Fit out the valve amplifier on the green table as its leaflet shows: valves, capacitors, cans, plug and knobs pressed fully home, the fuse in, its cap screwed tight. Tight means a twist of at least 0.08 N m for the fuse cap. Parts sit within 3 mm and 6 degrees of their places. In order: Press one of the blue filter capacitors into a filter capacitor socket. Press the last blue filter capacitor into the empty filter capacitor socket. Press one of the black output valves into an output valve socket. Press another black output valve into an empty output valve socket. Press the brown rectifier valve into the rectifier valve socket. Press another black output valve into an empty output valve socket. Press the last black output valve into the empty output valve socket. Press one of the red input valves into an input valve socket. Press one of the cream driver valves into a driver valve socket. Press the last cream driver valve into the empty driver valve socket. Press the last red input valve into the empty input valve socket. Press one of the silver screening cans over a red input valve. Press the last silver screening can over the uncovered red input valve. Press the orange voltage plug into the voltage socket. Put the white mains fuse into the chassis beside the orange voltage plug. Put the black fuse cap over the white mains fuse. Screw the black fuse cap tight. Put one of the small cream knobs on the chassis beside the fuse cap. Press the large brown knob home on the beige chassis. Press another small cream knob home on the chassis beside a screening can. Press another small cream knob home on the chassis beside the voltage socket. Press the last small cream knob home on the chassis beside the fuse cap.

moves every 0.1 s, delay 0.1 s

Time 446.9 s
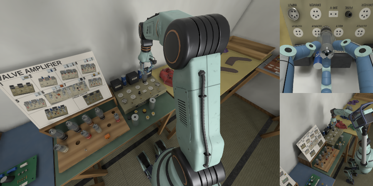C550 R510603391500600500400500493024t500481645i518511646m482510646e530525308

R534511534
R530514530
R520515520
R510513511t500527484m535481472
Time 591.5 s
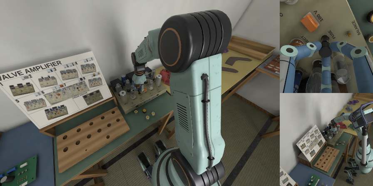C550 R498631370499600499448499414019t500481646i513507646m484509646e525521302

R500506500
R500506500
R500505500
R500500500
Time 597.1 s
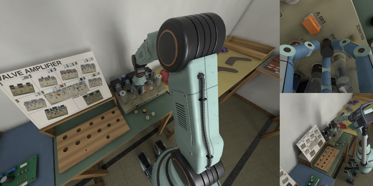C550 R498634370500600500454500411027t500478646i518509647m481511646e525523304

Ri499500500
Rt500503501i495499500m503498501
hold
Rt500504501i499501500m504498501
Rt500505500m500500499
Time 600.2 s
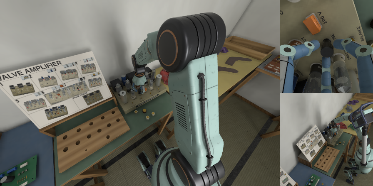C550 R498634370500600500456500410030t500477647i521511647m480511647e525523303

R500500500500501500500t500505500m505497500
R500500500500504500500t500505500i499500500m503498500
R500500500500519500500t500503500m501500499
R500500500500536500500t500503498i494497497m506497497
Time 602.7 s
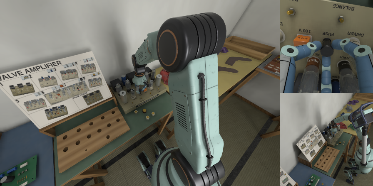C550 R498634370500600500404500471024t500481647i519509647m483510647e525523303

R500500500500456500500t500497500i501501500
R500500500500455500500i500501500m499501500
R500500500500458500500i499501500
R500501500500474500500
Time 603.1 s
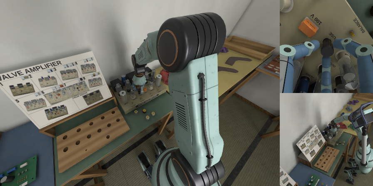C550 R498634370500600500442500419030t500477647i521511647m480511647e525522303

R500500500500490500500
R500500500
hold
hold
hold
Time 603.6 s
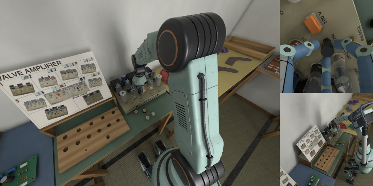C550 R498634370500600500455500410030t500477647i521511647m480511647e525523303

hold
R500501500
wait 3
Rt500505500i495498500m504497500
R500500500500501500500
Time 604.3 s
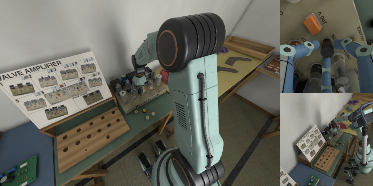C550 R498634370500600500455500411030t500477647i521511647m480511647e525523304

Rt500505500i495498500m505497500
R500500500500504500500t500505500i499500500m505497500
R500500500500519500500t500505500m501500499
R500500500500535500500t500502499i495498498m504498498
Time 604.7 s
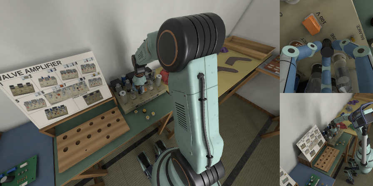C550 R498634370500600500449500414022t500482647i518510647m484509648e525523304

R500500500500543500500t500504497i490495496m507495496
R500500499500544500500t500507495i486493493m511492494
R500500500500544500500t500508496i486493493m511493494
R500500500500542500500i487494494
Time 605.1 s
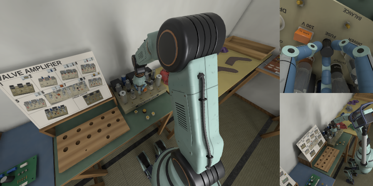C550 R498634370500600500408500460020t500483646i517509647m484509646e525523303

R500499500500526500500
R500499500500509500500i487495494
hold
hold
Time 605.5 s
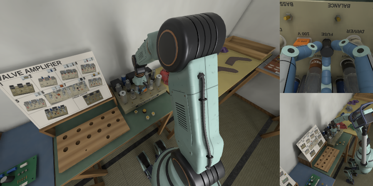C550 R498634370500600500400500491020t500483646i517509647m485509646e525523303

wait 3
R500498501
hold
hold
Rt500506498i490496496m507495497
R500499500500497500500t500502499i497499499m503498499
R500499500500481500500t500499500i501501500m499501500
R500499500500464500500t500497500i503502500m497502500
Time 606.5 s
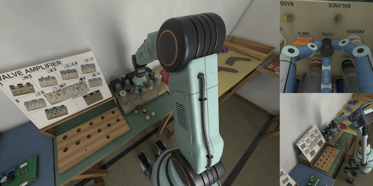C550 R498634370500600500401500489020t500482646i517509647m485509647e525523304

R500499500500457500500t500496500i503502500m497502500
R500500500500455500500
R500500500500456500500m498501500
R500500500500459500500t500499500
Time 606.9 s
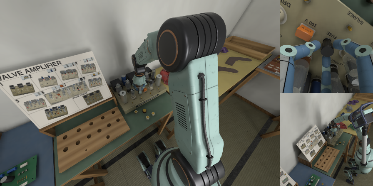C550 R498634370500600500424500435028t500479647i520511647m482510647e525522303

R500500500500474500500t500499500i500500499m499501500
Rm499501500
Rt500499500
hold
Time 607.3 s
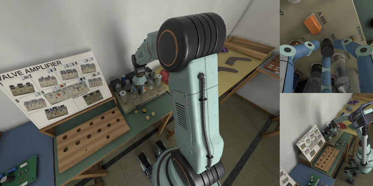C550 R498634370500600500455500411030t500477647i520511647m480511647e525523303

hold
hold
hold
R500501500
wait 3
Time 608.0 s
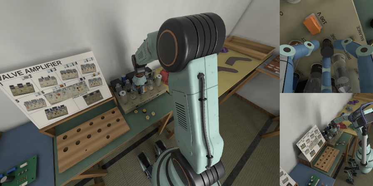C550 R498634370500600500455500411031t500477647i520511646m480512647e525523303

Rt500505500i496498500m505497500
hold
Rt500505500i496498500
R500500500500504500500t500505500i496498500
R500500500500519500500t500505500i500501500m501500499
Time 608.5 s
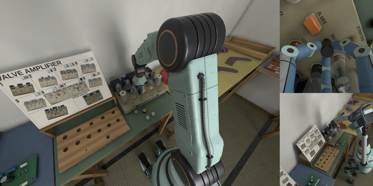C550 R498634370500600500454500411023t500482647i518510647m483510647e525523304

R500500500500535500500t500501500i499500500m502499499
R500500500500543500500t500503498i494498497m506496497
R500500499500544500500t500506496i489495495m510493495
R500500500500544500500t500508496i487493494m512492494
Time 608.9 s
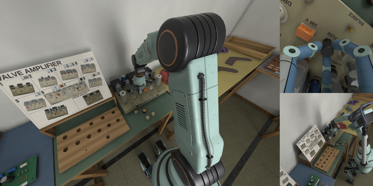C550 R498634370500600500416500446021t500483647i517509647m484510647e525523303

R500500500500541500500t500508496i488494494
R500500500500526500500
Ri488495495
hold
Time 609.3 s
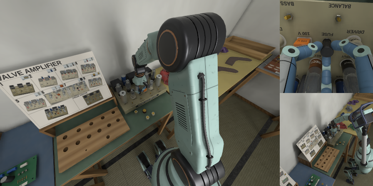C550 R498634370500600500400500490019t500483646i517509646m485509646e525523303

hold
Rt500504499i494497498m505497498
R499499500500497500500t500499500i500500499m501500500
R499499500500481500500t500498500i502501500m498501500
R500500500500464500500t500496500i504502500m496502500
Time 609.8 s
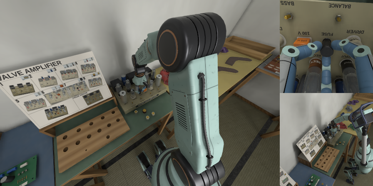C550 R498634370500600500401500485021t500482647i518509647m484509647e525523303

R500500500500457500500i503502500
R500500500500456500500
R500500500500455500500t500498500i500501500m498501500
R500500500500459500500m499501500
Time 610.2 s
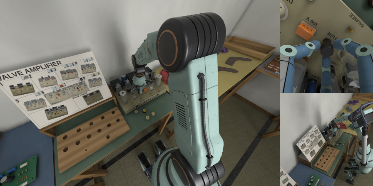C550 R498634370500600500430500429029t500479647i521511646m481511647e525523303

R500500500500474500500
Rt500499500
hold
hold
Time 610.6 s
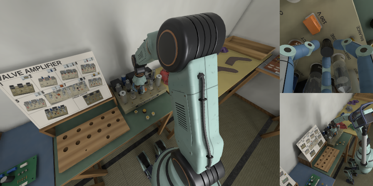C550 R498634370500600500455500411030t500477647i520511646m480512647e525523303

Rt500505500i496498500m505497500
hold
Rt500505500i496498500
R500500500500504500500t500505500i496498500m501500500
R500500500500519500500t500505500i499500500
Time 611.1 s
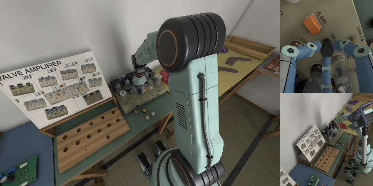C550 R498634370500600500454500411023t500482647i517510647m483510647e525523303

R500500500500535500500t500503499i496498498m505497498
R500501500500544500500t500505496i491496495m510493495
R500501500500545500500t500506496i489495495m511493495
R500500500500545500500t500507496i489495495m511493495
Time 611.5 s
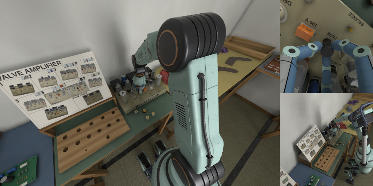C550 R498634370500600500416500445020t500483646i517509646m484509647e525523303

R500500500500542500500t500508496i488494494m511493494
R500500500500526500500
Rm511494494
Ri488495495
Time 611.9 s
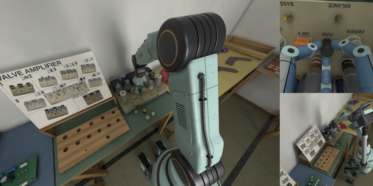C550 R498634370499600500400499491020t500483646i517509646m485508646e525523303

hold
Rt500506497i491496496m508496496
Rt500502499i497499499m503498499
R500499500500497500500t500499500i501500500m499500500
R500499500500481500500t500497500i503502500m497501500
R500500500500464500500t500496500i503502500m497502500
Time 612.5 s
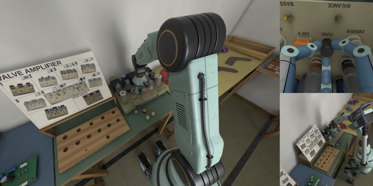C550 R498634370499600500401499489022t500482646i517509647m484509647e525522303

R500500500500456500500t500497500
R500500500500456500500m498502500
R500500500500456500500t500499500
R500500500500458500500t500499500
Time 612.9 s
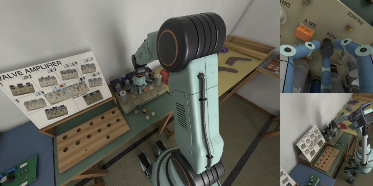C550 R498634370500600500424500435028t500478646i520511647m481511647e525522303

R500500500500474500500i500501500
hold
R500500500500499500500t500499500
hold
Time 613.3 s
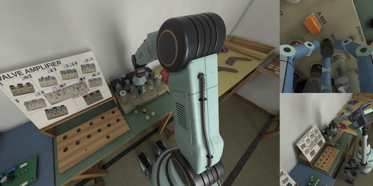C550 R498634370500600500455500411030t500477646i520511647m480511647e525523303

Rt500504500i496497500m505498500
hold
Ri496497500m505497500
R500500500500501500500t500504501i495498500m500499500
R500500500500504500500t500504501i499500500
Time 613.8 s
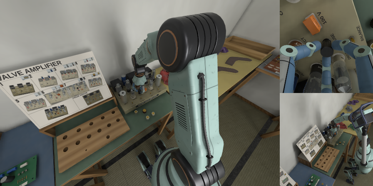C550 R498634370500600500455500411023t500481646i518510647m483510647e525523303

R500500500500519500500t500502500m500500499
R500501500500535500500t500502498i494497497m507496497
R500501500500543500500t500505496i489495495m511494495
R500500500500544500500t500506496i488495494m511494495
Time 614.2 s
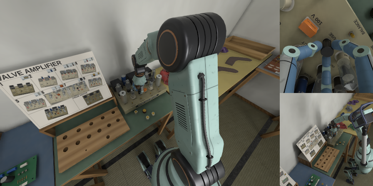C550 R498634370500600500432500426022t500482647i518509647m483510647e525522303

R500500500500545500500t500507497i487495494m511494495
R500500500500542499500t500507497i486495494m512494495
R499500501500526499500
R499500501500509500500t500507497
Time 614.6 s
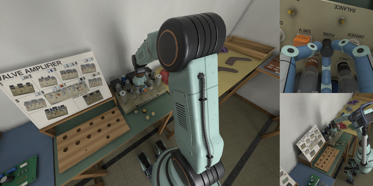C550 R498634370500600500402500482020t500483646i517508647m484509646e525523304

Rm511494495
hold
Rt500506498i489497496m508496497
Rt500502499i496499499m503499499
R500500500500497500500t500499500i501501500m499501500
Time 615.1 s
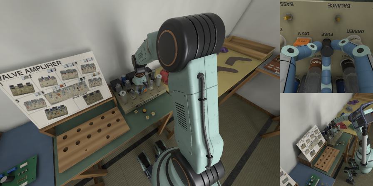C550 R498634370500600500400500490020t500483646i517508647m485509647e525523304

R500500500500481500500t500497500i503502500m497502500
R500500500500464500500t500496500i503502500m497502500
R500500500500457500500
R500500500500455500500m497502500
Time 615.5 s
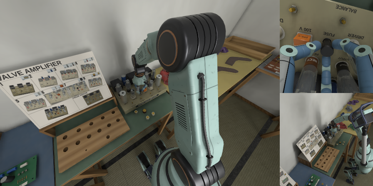C550 R498634370500600500407500464026t500480646i520510647m482510647e525523303

R500500500500455500500t500499500i500501500m498501500
R500500500500458501500t500499500i500501499
R500500500500474501500
R500500500500491500500
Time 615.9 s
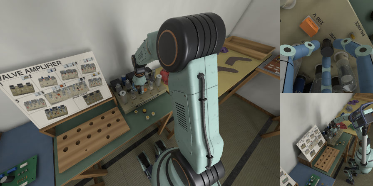C550 R498634370500600500449500414030t500477646i521511647m480511647e525523303

Ri500501500
hold
Rt500504500i496498500m505497500
Ri496498500
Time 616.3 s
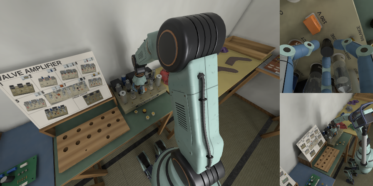C550 R498634370500600500456500410030t500477646i521512646m480511647e525523303

R500500500500501500500t500504500i496498500m505497500
Rt500504500i496498500m505497499
R500500500500504500500t500504500i500501500m501500499
R500500500500519500500t500502500
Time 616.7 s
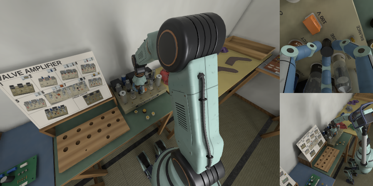C550 R498634370500600500454500411022t500482646i518510647m484509647e525523303

R500500500500535500500t500502498i495497497m506496497
R500500500500543500500t500505497i490494495m510493495
R500500500500545499500t500508496i487492494m513492494
R500500500500545499500i488494495m511493495
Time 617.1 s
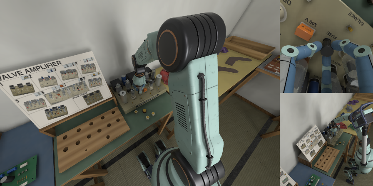C550 R498634370500600500416500445020t500482646i517509646m485509646e525523303

R500500500500542500500
R501500500500526500500
R500500500500509500500
R500500500t500505498i491496497m507495497
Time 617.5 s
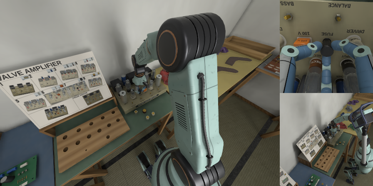C550 R498634370500600500400500491019t500483646i517509646m486509646e525523304

hold
Rt500504498i494497497m505496497
Rt500501499i498499499m502499499
R500500500500497500500t500499500i501500500m499500500
R500500500500481500500t500497500i503502500m498502500
R500500500500464500500t500496500i503502500m497502500
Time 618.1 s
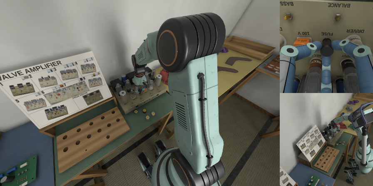C550 R498634370500600500401500489021t500481646i518509647m485509647e525523303

R500500500500456500500
R500500500500455500500t500499500i501500500
R500500500500455500500t500499500m498501500
R500500500500459500500i500501500m498501500
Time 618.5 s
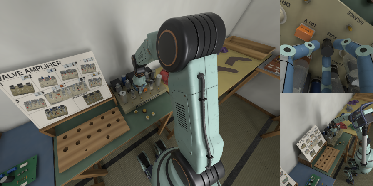C550 R498634370500600500424500435028t500478646i520511647m482511647e525523303

R500500500500474500500i500501500
hold
R500500500500498500500
hold
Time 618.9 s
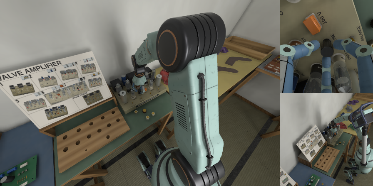C550 R498634370500600500455500411030t500477646i520512647m480512647e525523303

hold
R500500500500501500500t500504501i495497500m505497500
hold
R500500500500501500500t500504501
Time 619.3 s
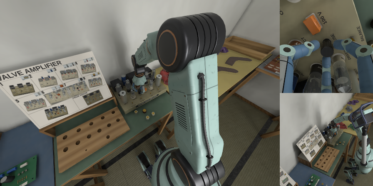C550 R498634370500600500455500410029t500478646i520511647m481511647e525523303

R500500500500504500500t500506500m501499500
R500500500500519500500t500506499i499500499
R500500500500536500500t500502499i498499499m502499499
R500500500500543500500t500504498i493497497m507496497
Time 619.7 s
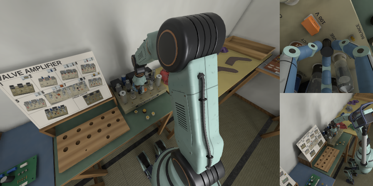C550 R498634370500600500445500417022t500483648i517510647m483510647e525523303

R500500500500545500500t500507497i488494495m511493495
R500500500500545500500t500510495i486493493m513492493
R500500500500541500500m512492494
R500500500500526500500i487494494
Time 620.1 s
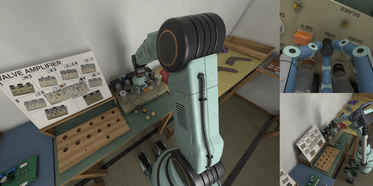C550 R498634370500600500405500468020t500483647i517509647m485509647e525523304

R500500500500510500500t500509496m511493494
hold
hold
Rt500507497i490496496m509495496
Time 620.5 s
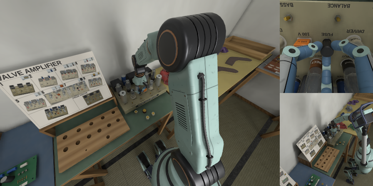C550 R498634370500600500400500491019t500483647i516509647m485509647e525523303

R499499501500496500500t500502499i497498499m503498499
R499499501500481500500t500499500i501500500m499501500
R500500500500464500500t500497500i503501500m497502500
R500500500500456500500t500495500i504503500m496503500
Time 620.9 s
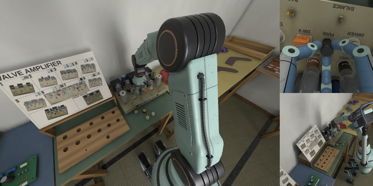C550 R498634370500600500404500472022t500482647i518509647m484509647e525523304

R500500500500455500500t500494499i504503499m496503499
R500500500500455500500t500496500i502502500m497501500
R500500500500459500500
R500500500500474500500i499500500
